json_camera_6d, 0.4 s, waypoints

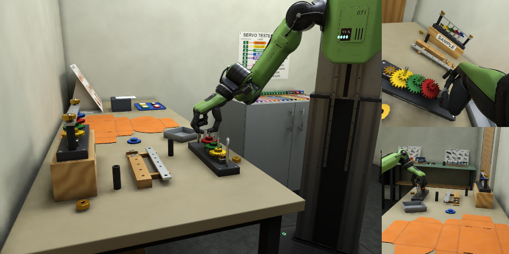R 44 25 908, -7 97 25, -97 -1 -24, 2, tips 18 34 106, 19 56 108, 7 45 63, -10 43 56. Base. Camera 312, 0 -97 -24
{"arm": {"position": [0.044, 0.025, 0.908], "rotation": [0.226, 0.257, -0.940, -0.971, -0.012, -0.237], "gripper": 0.002, "thumb": [0.018, 0.034, 0.106], "index": [0.019, 0.056, 0.108], "middle": [0.007, 0.045, 0.063], "ring": [-0.010, 0.043, 0.056]}, "base": [0.000, 0.000, 0.000]}

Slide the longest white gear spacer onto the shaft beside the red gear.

{"arm": {"position": [0.044, 0.038, 0.911], "rotation": [0.252, 0.248, -0.935, -0.965, -0.011, -0.262], "gripper": 0.000, "thumb": [0.019, 0.039, 0.104], "index": [0.020, 0.051, 0.105], "middle": [0.007, 0.044, 0.064], "ring": [-0.010, 0.042, 0.056]}, "base": [0.000, 0.000, 0.000]}
